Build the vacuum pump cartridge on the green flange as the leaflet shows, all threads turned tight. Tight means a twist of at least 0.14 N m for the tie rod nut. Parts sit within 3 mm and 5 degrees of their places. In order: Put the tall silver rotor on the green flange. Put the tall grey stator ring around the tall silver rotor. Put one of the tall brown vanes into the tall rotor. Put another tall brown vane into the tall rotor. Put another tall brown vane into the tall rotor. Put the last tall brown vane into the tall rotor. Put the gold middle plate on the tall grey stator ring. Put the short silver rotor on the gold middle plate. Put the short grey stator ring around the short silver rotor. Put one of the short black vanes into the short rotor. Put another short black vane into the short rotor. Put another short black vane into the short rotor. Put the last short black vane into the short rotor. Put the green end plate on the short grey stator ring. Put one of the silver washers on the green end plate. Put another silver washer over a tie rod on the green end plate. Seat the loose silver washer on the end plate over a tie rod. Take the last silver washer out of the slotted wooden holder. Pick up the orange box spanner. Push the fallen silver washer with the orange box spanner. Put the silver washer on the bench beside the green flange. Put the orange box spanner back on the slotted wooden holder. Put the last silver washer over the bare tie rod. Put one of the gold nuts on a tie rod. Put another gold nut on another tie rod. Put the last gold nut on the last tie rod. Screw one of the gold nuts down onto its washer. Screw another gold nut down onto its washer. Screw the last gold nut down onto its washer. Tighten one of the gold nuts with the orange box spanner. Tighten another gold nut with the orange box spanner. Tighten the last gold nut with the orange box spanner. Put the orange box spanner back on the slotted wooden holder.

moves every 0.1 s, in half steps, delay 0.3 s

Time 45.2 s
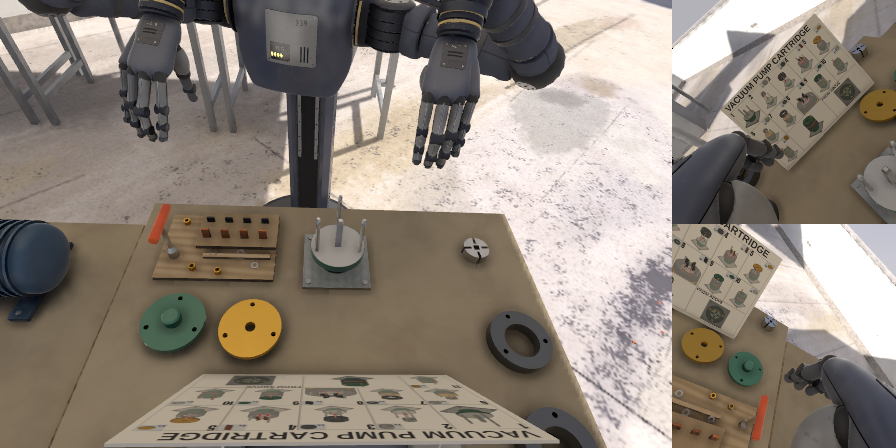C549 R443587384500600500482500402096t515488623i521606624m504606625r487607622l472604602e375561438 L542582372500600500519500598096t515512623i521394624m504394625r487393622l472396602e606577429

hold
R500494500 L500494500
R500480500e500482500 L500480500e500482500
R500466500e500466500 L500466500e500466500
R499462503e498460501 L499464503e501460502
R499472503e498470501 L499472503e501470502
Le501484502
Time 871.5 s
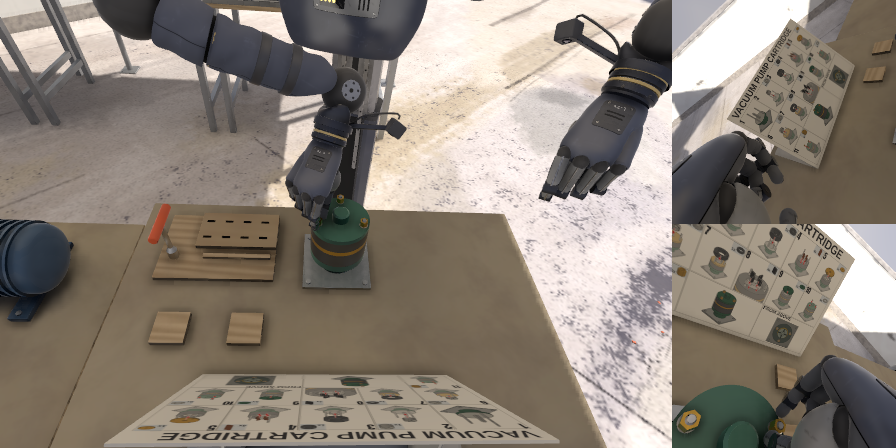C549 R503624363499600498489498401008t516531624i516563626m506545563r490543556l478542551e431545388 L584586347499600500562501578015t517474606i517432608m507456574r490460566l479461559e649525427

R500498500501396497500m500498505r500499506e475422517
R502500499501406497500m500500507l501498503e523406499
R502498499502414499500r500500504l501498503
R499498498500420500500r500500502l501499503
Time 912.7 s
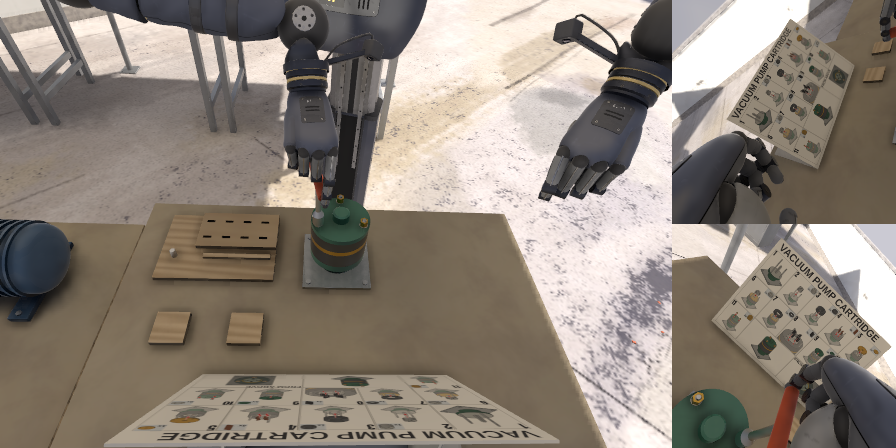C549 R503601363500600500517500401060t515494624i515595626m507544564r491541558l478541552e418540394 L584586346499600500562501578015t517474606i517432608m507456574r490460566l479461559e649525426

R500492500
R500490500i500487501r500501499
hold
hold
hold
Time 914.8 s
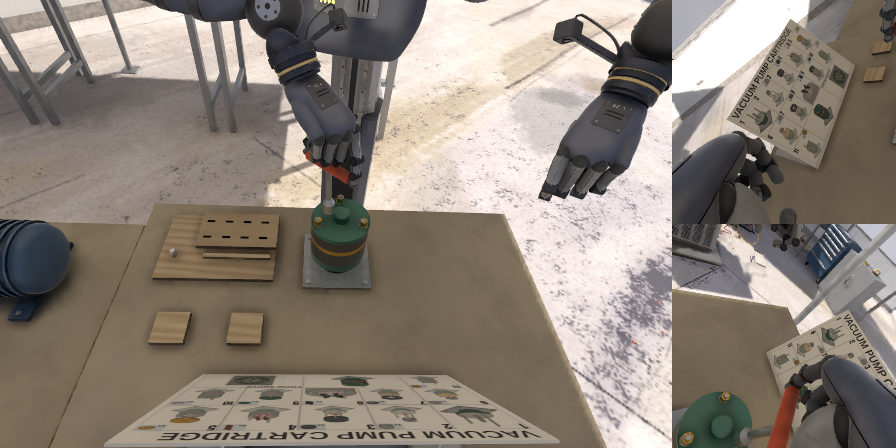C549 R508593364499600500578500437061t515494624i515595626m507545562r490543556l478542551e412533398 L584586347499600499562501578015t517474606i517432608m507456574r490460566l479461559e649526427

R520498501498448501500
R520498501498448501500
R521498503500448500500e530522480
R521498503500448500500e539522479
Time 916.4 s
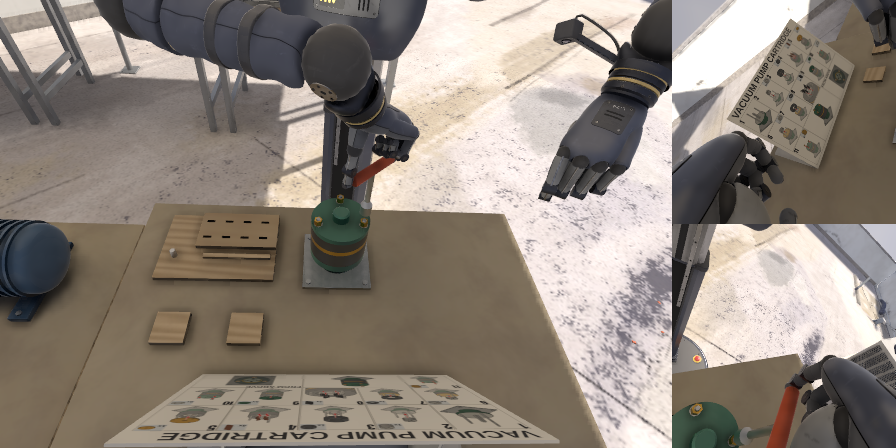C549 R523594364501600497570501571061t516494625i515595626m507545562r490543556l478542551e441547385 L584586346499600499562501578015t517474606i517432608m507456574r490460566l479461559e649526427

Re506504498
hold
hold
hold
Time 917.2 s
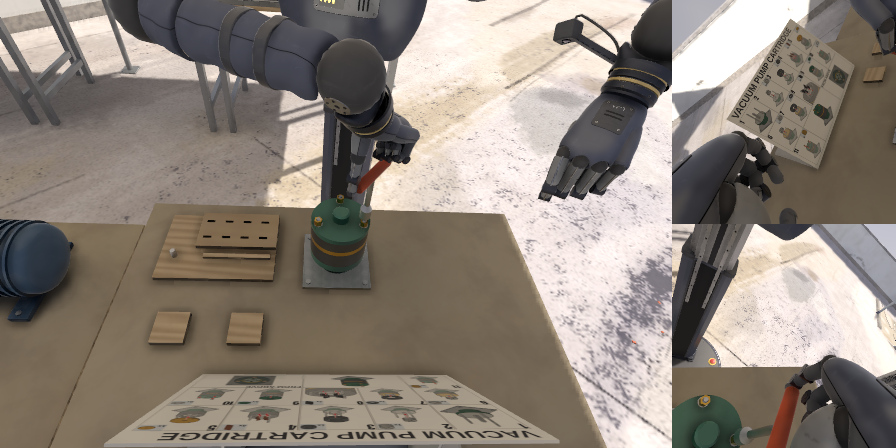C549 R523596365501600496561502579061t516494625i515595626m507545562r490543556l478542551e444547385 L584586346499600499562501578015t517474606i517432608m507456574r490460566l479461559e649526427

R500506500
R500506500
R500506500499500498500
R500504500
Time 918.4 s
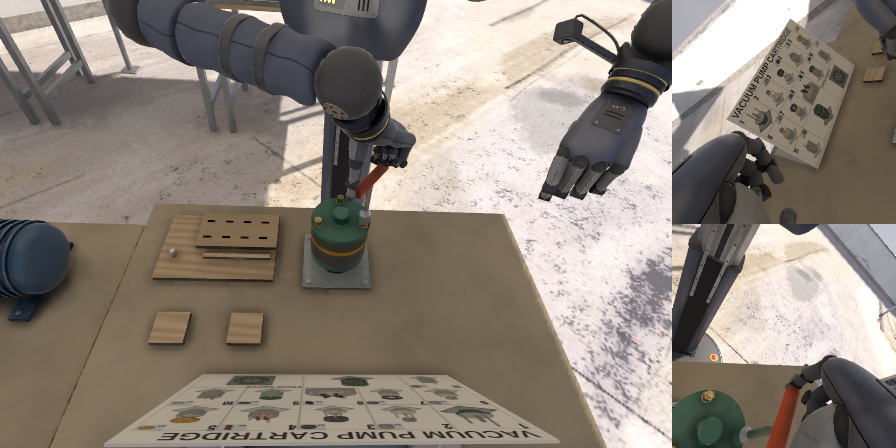C549 R523599365502600494560503580061t516494625i515595626m507545562r490543556l478542551e443548385 L584586346499600500562501578015t517474606i517432608m507456574r490460566l479461559e649526427

hold
R501500502
R503502501499500503500
R503504501
R500504500
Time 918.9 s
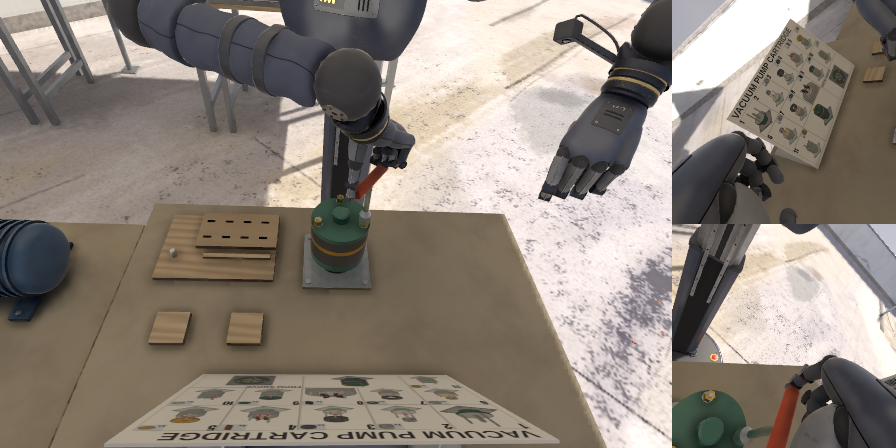C549 R523599365502600494560503580061t516494625i515595626m507545562r490543556l478542551e443549385 L584586346499600500562501578015t517474606i517432608m507456574r490460566l479461559e649526427

R498506501499504498500
R498504501499512498500
R500502500500522500500
R501500502500530500500
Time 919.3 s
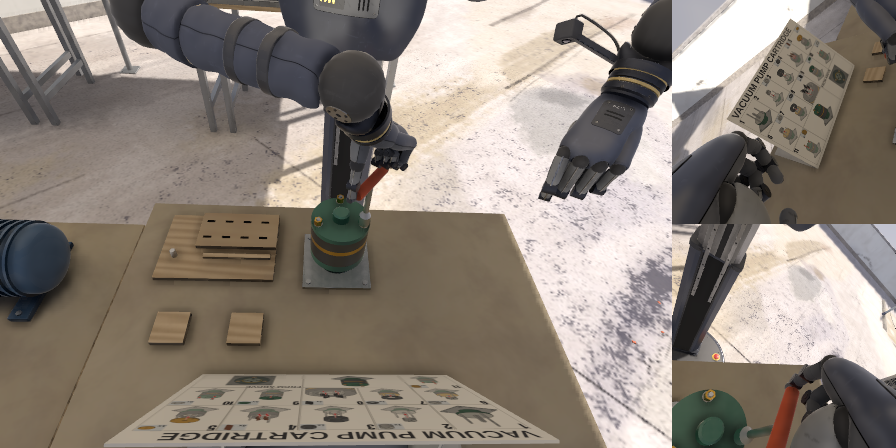C549 R523601365501600494560504580061t516494625i515595626m507545562r490543556l478542551e443549385 L584586346499600500562501578015t517474606i517432608m507456574r490460566l479461559e649526427

R501500502500538500500e467492508
R501500502500542500500
R502500499500536500500
R500500500501526497500
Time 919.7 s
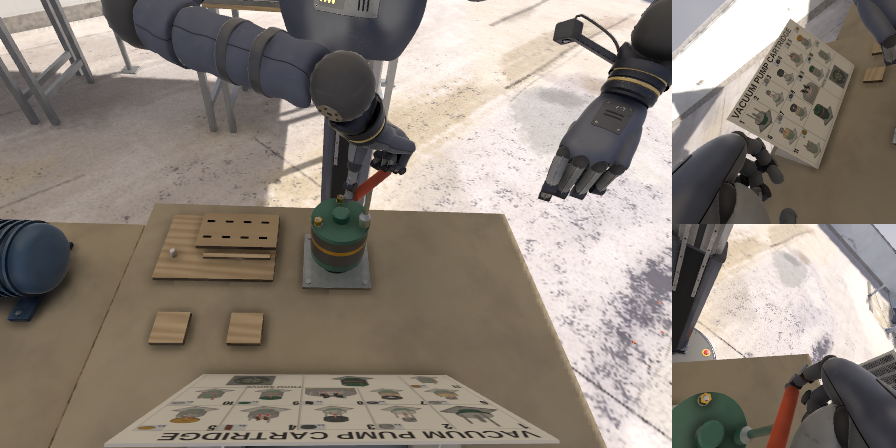C549 R523601365500600494574504567061t515494624i515595626m507545562r490543556l478542551e438549387 L584586347499600499562501578015t517474606i517432608m507456574r490460566l479461559e649526427

R500500500499514498500
R500500500500504500500
hold
hold
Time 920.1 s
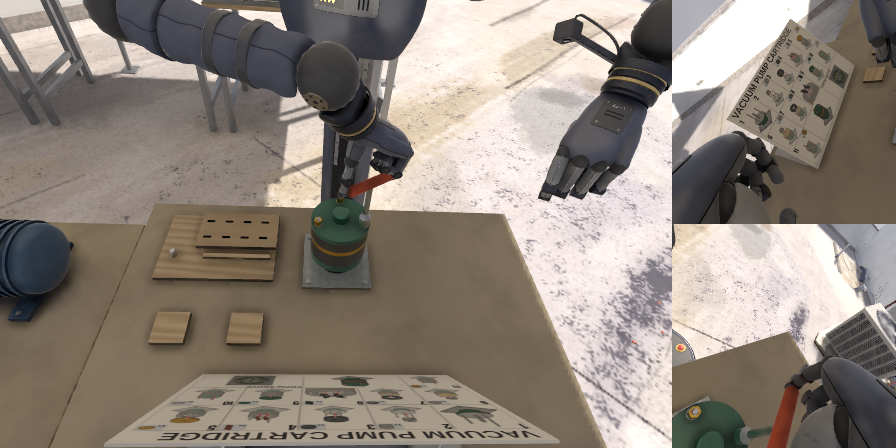C549 R523601365499600493588504548061t514494624i515595626m507545562r490543556l478542551e434548388 L584586347499600499562501578015t517474606i517432608m507456574r490460566l479461559e649526427

Rt501506501i500494501
R499502498502500499500t500501500i500501500
R499502498504498499500t500499500i500502500
R499502498504494499500t500497500i500502500
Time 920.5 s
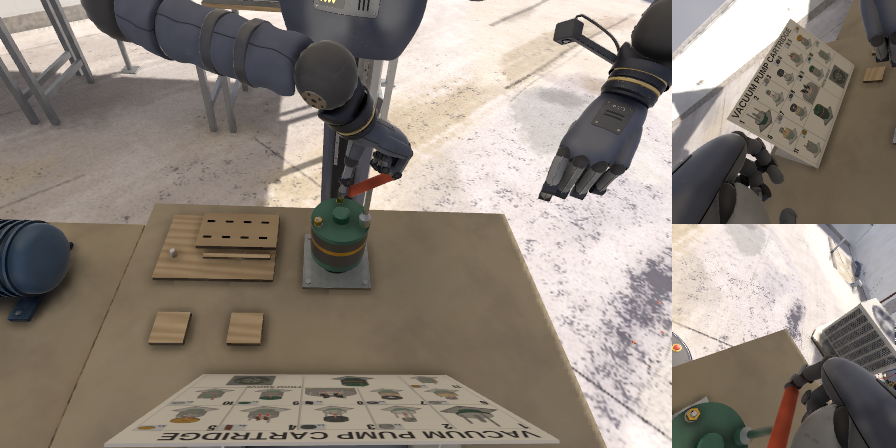C549 R524601365499600494588504548061t514494624i515595626m507545562r490543556l478542551e434548388 L584586347499600499562501578015t517474606i517432608m507456574r490460566l479461559e649526427

R499504496504488499500t500496499i500503500
R499504496507478500500t500496499i500508499m500499503r500499502l500499501
R499502496507464500500m500499507r500498504l500498504
R499502496503450501500t501499500m500499509r500499503l500499503e548498489
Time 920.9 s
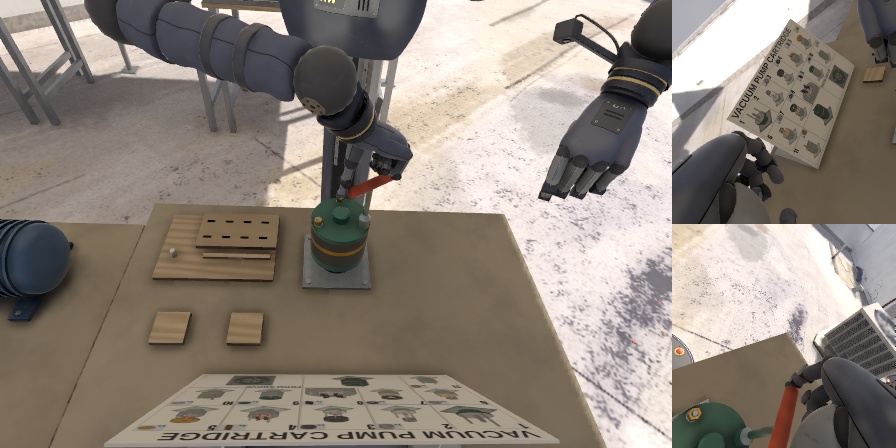C549 R523602364499600497585502552066t514490624i516599625m507545562r490543556l478542551e436550387 L584586347499600499562501578015t517474606i517432608m507456574r490460566l479461559e649526427

R501502497500446500500r500499506l501499505
R500500500500452500500m500500505l501499504
R501498502500472500500r500499505l501499504
Rr500500502
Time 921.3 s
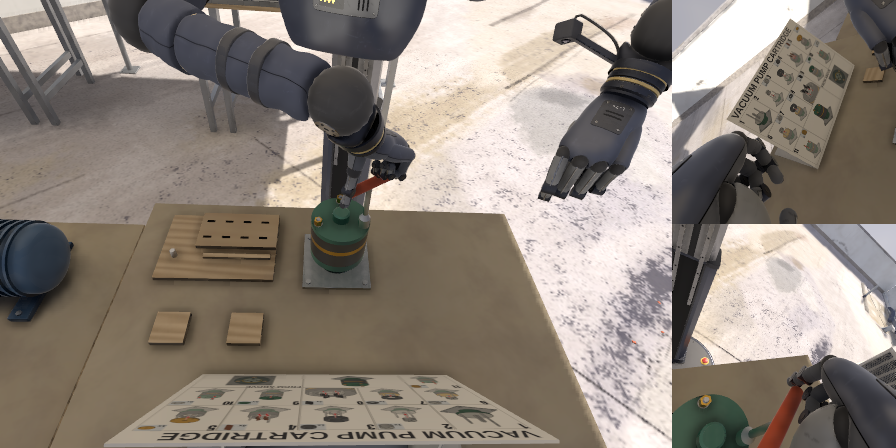C549 R523602364500600500563500578070t515488623i516604624m507543571r490541561l478540555e446550385 L584586346499600499562501578015t517474606i517432608m507456574r490460566l479461559e649526427

Rt500499500r500500502
R497500499500500500500
hold
hold
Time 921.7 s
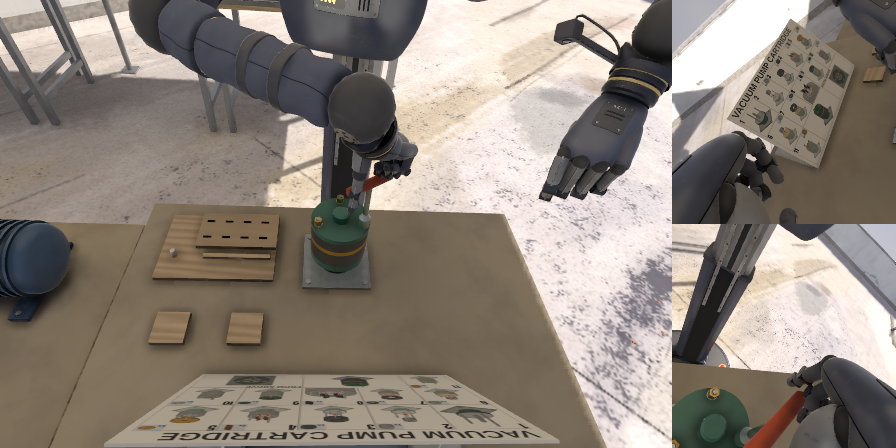C549 R523602364500600500553500585070t515488623i516604624m507543574r490541565l479539559e449550385 L584586347499600499562501578015t517474606i517432608m507456574r490460566l479461559e649526427

R501500502500492500500t500506502i500496501
R500500500500486500500t500514502i500488501
R500500500500488500500t500513501i500488500
R500500500500492500500t500510500
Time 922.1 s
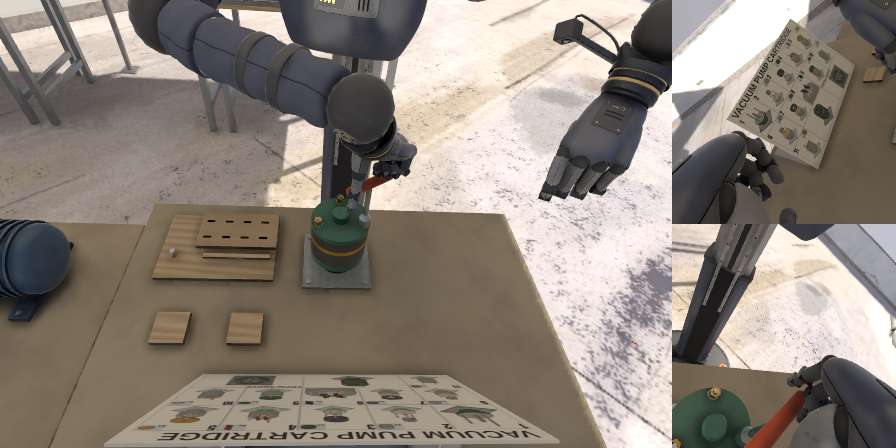C549 R523602364500600500551500586069t515489623i516602625m507543574r490541566l479539559e450550385 L584586346499600499562501578015t517474606i517432608m507456574r490460566l479461559e649526427

Rt500508499
Rt500504500i500495500
Rt500504500
Rt500507500i500491500r500500499
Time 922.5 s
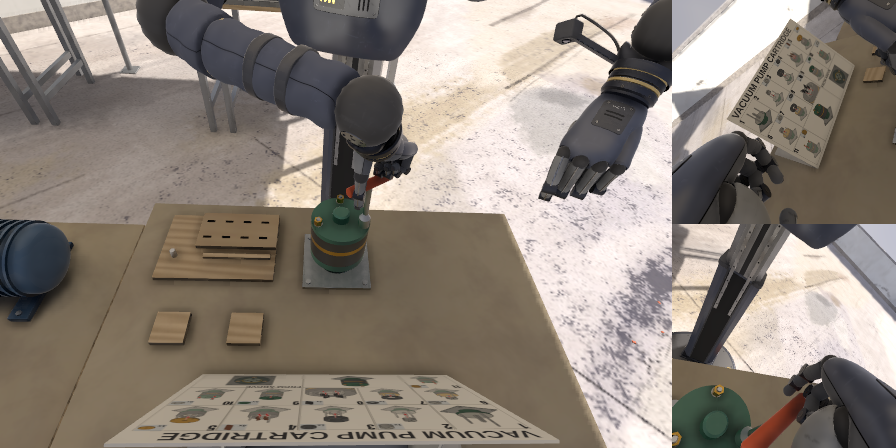C549 R523602364500600500545500589046t515505624i516590625m507543574r490541566l479539559e452550384 L584586347499600499562501578015t517474606i517432608m507456574r490460566l479461559e649526427

Rt499502500i499499500r500499500
hold
Rt500498500
hold
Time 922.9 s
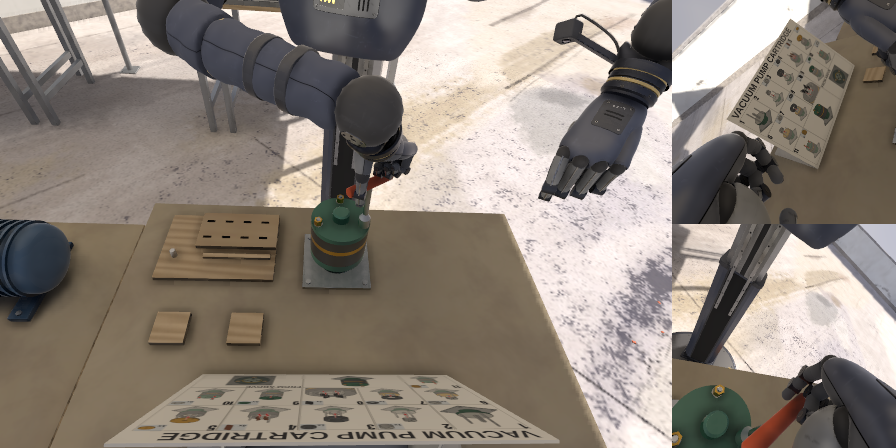C549 R523602364500600500545500589040t515509625i515585625m507543574r490540566l479539559e452550384 L584586347499600499562501578015t517474606i517432608m507456574r490460566l479461559e649526427

R498500501500502500500r500501500
R498500501500504500500
R500500500500508500500
R500498500500514500500
R498498501500526500500
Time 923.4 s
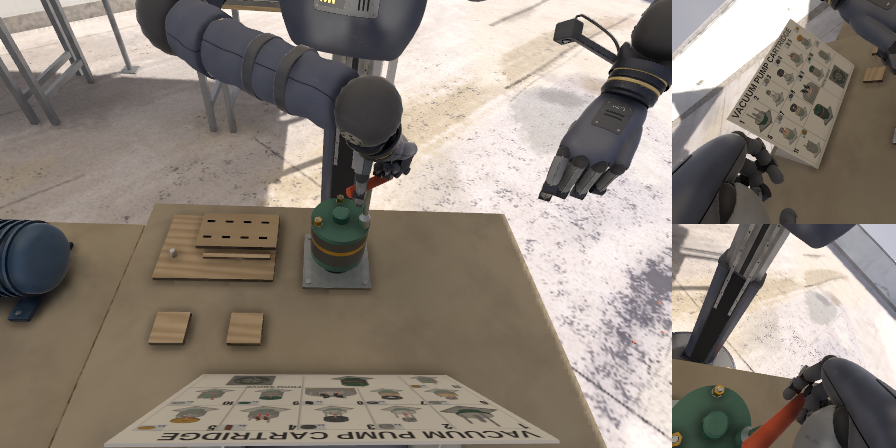C549 R523602364500600500546500589041t515508625i515585625m507543574r490540566l479539559e451550384 L584586347499600499562501578015t517474606i517432608m507456574r490460566l479461559e649526427

R499500503500536500500e465498505
R499502503500548500500
R498500501500556500500
R498500501500558500500e447498512
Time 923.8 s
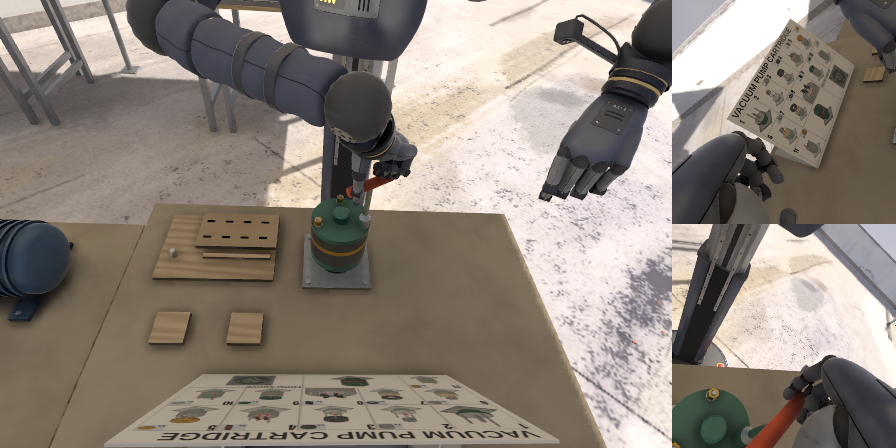C549 R523602364500600500562500579041t514508625i515585625m507543574r490540566l479539559e446551385 L584586346499600500562501578015t517474606i517432608m507456574r490460566l479461559e649526427

R500500500500558500500t502501500
R501498502499558498500e453486513
R501500502499558498500t503501500
R500500500500560500500
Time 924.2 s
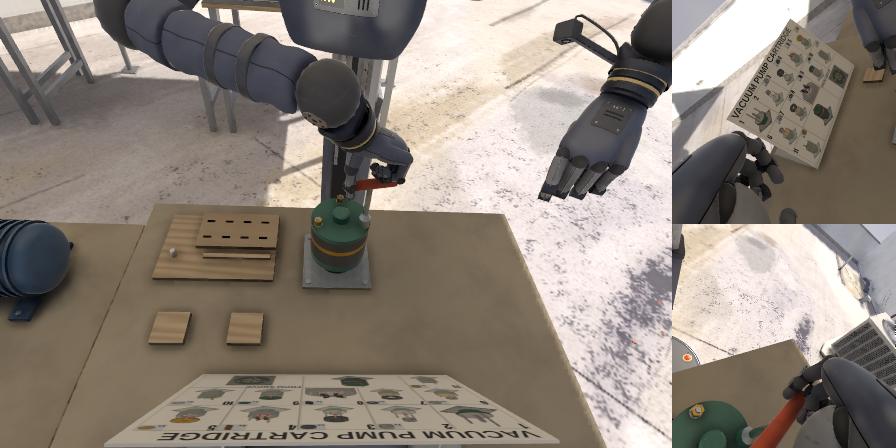C549 R523602364499600500589501546042t513508624i515585625m507543574r490540566l479539559e435550388 L584586347499600500562501578015t517474606i517432608m507456574r490460566l479461559e649526427

R500500500502560499500t504502500e470462509
R501498502502560499500t505502500
R501498502500558500500
R500500500500550500500t506502500
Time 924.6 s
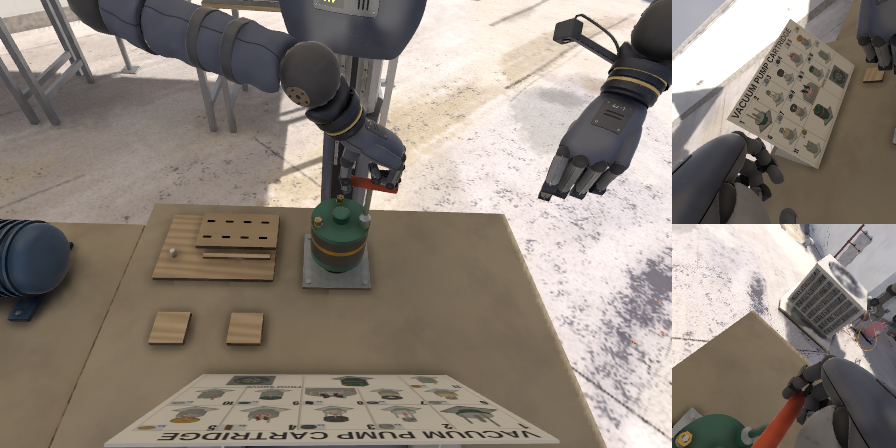C549 R523602364500600500600500498042t513508624i516585625m507543574r490540566l479539559e427544390 L584586347499600500562501578015t517474606i517432608m507456574r490460566l479461559e649526427

R501498502499540498500t507502500i498500500
R501498502499524498500
Rt508503501
Rt509503501i497500500
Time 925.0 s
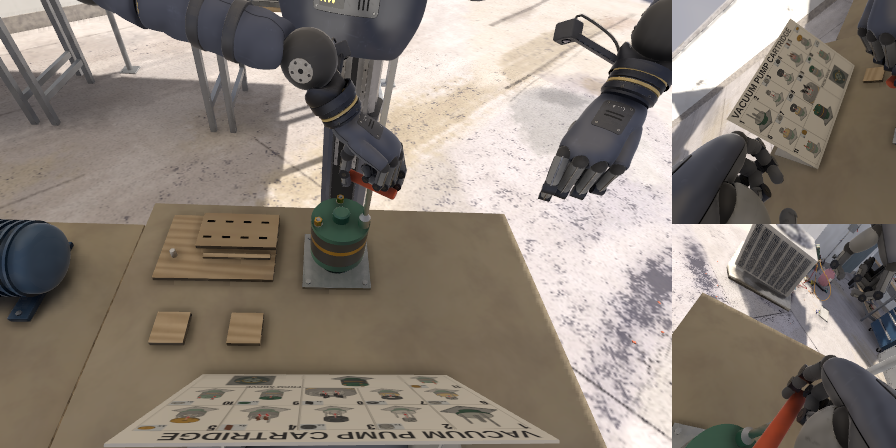C549 R523602364500600500595500468042t512507624i516585625m507543574r490540566l479539559e425537391 L584586347499600500562501578015t517474606i517432608m507456574r490460566l479461559e649526427

Rt510503501
Rt507502501i498499500
Rt504507500i499494500m500500499r500500499
R500500500500506500500t503515499i500486499m500500497r500500497l500500498
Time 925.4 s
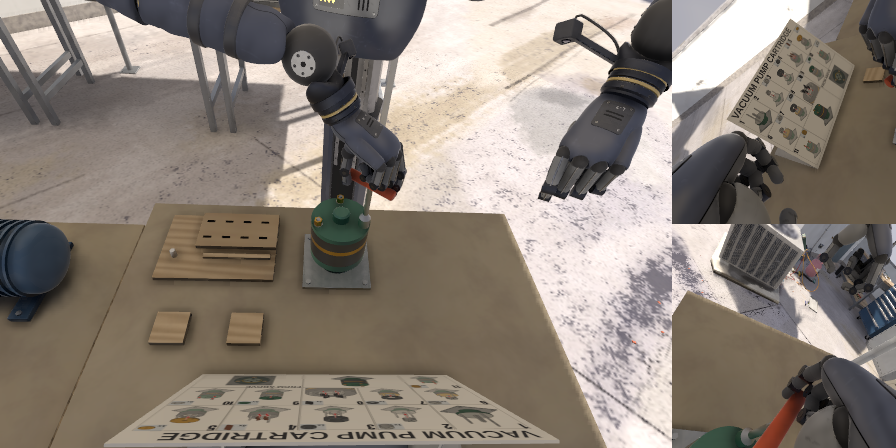C549 R523602364500600500594499466042t512507624i516586626m507543574r490540566l479539559e425536391 L584586346499600500562501578015t517474606i517432608m507456574r490460566l479461559e649526427

R501500502500522500500t504523497i501478497
R501500502501538502500t505522498m500500497r500500497l501500497
R501498502501550502500t507512500i499490499m500500497r500500497
R500496500500560500500t509504501i499498500m500500497l501501497
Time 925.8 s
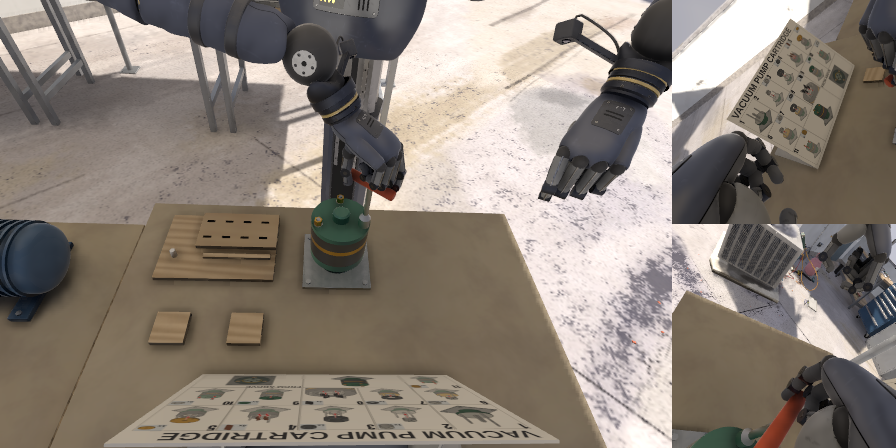C549 R524603365500600500590500457029t507515623i517576625m507543571r490540563l479539557e425536391 L584586346499600500562501578015t517474606i517432608m507456574r490460566l479461559e649526427

R502498499499564498500t510500501i498501500m500500497r500500497
R502498499499564498500t510499501i497503500m500500497l500500498
R500498500500556500500t511498501i497504500r499501498l500501498
R500498500500544500500t511497501i497505500m500501500l500501500
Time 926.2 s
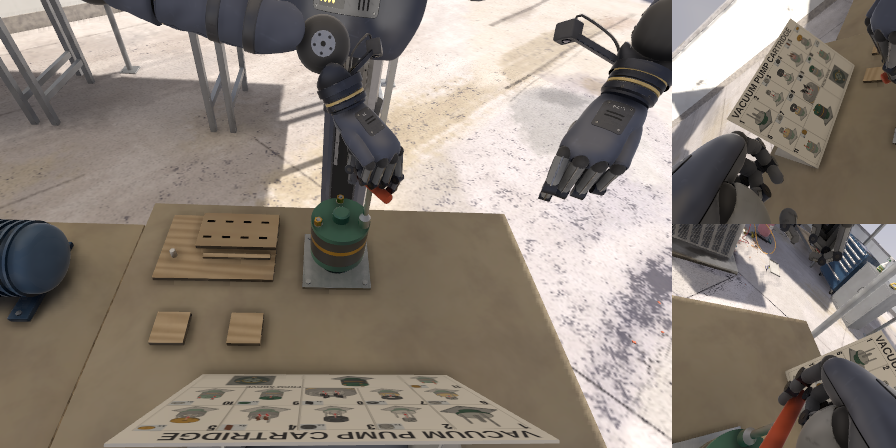C549 R524603365500600500565500424029t504516623i518576626m507543567r491540560l479540554e427539389 L584586347499600500562501578015t517474606i517432608m507456574r490460566l479461559e649526427

R500498500500526500500t512496502i497505500m500500502r500501501e517498493
Rt512495502i496506500m500500503r500500502l500500502
Rm500500503r500500503l500499503
R499498498498506501500m500500503
